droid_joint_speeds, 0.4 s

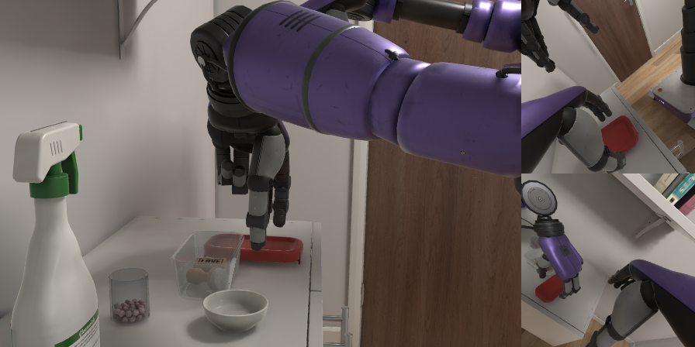R joints 107 12 -85 110 67 -98 95, 660 62 280, 0 0 -100, 100 0 0, 168, tips 26 -18 216, 37 182 218, 7 183 219, -22 184 213, -49 181 180. L joints 64 43 -54 93 98 -82 -53, 728 262 62, 0 0 -100, 7 100 0, 108, tips 26 -15 218, 42 -149 219, 11 -149 219, -17 -70 116, -37 -68 104. Torso joints 402. Camera 641 1179 312, 10 -98 -17, -99 -11 1

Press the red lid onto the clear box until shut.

[0.00, 0.00, 0.00, 0.00, 0.00, 0.00, 0.00, 0.00, 0.000, 0.000, 0.000, 0.000, 0.000, 0.000, 0.000, 0.000, 0.000, 0.000, 0.000, 0.000, 0.000, 0.000, 0.000, -0.08, -0.01, -0.01, -0.02, -0.05, 0.06, -0.06, 0.35, 0.000, 0.000, 0.000, 0.000, 0.000, 0.000, 0.000, 0.000, 0.000, 0.000, 0.000, 0.000, 0.000, 0.000, 0.000, 0.000]
